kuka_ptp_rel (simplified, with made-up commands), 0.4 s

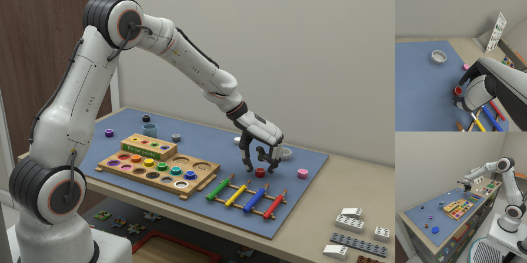R joints 17 26 101 -61 46 77, 642 -278 40, 0 0 -100, 33 -94 -1, 24, tips 21 35 177, 22 98 178, 9 61 106, -14 57 94, -30 55 85. Torso joints 493. Base. Camera -509 -580 677, 84 37 -41, 41 -91 1

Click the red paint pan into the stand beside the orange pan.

PTP_REL {A1 0.04, A2 0.30, A3 0.21, A4 -0.37, A5 -0.44, A6 0.73}
GRIP(12.4)
SET_thumb({thumb_x 0.1, thumb_y 6.9, thumb_z 0.0})
SET_index({index_x 0.3, index_y -6.7, index_z 0.1})
